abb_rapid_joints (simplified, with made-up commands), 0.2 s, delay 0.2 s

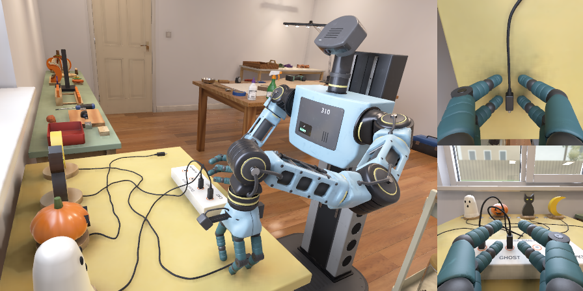R joints 32 9 -69 109 -55 -78 161, 521 33 833, 100 0 7, 0 -100 1, 22, tips 19 -19 131, 19 19 131, -19 19 131, -19 -19 131. L joints 69 29 -43 59 54 -109 106, 601 297 765, 1 0 -100, 0 -100 0, 22, tips 19 19 131, 19 -19 131, -19 -19 131, -19 19 131. Torso joints 482. Base. Camera 871 679 1187, -45 -82 -35, -89 46 7
T_ROB_R: MoveAbsJ [31.9,9.1,-69.3,108.7,-54.9,-77.7,160.8], v10, fine, tool0;
T_ROB_R: g_MoveTo 22.0;
T_ROB_R: Set_thumb [18.8,-18.9,131.1];
T_ROB_R: Set_index [18.6,19.3,130.8];
T_ROB_R: Set_middle [-18.6,19.4,131.0];
T_ROB_R: Set_ring [-18.6,-19.3,131.2];
T_ROB_L: MoveAbsJ [69.5,29.3,-43.0,59.0,53.8,-108.8,105.8], v10, fine, tool0;
T_ROB_L: g_MoveTo 22.0;
T_ROB_L: Set_thumb [18.7,18.9,131.2];
T_ROB_L: Set_index [18.6,-19.3,131.1];
T_ROB_L: Set_middle [-18.6,-19.1,130.8];
T_ROB_L: Set_ring [-18.6,19.0,131.0];
Set_torso [482.2];
Set_base [0.0,0.0,0.0];

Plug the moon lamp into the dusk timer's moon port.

T_ROB_R: MoveAbsJ [31.9,9.1,-69.3,108.6,-54.9,-77.7,160.8], v10, fine, tool0;
T_ROB_R: g_MoveTo 22.3;
T_ROB_R: Set_thumb [18.8,-19.2,130.6];
T_ROB_R: Set_index [18.6,19.8,130.3];
T_ROB_R: Set_middle [-18.6,20.0,130.7];
T_ROB_R: Set_ring [-18.6,-19.9,131.2];
T_ROB_L: MoveAbsJ [69.4,29.4,-43.0,59.0,53.8,-108.7,105.8], v10, fine, tool0;
T_ROB_L: g_MoveTo 7.8;
T_ROB_L: Set_thumb [18.7,11.0,131.0];
T_ROB_L: Set_index [18.6,-11.3,131.2];
T_ROB_L: Set_middle [-18.6,-12.7,130.8];
T_ROB_L: Set_ring [-18.6,11.6,131.1];
Set_base [0.1,0.0,0.0];
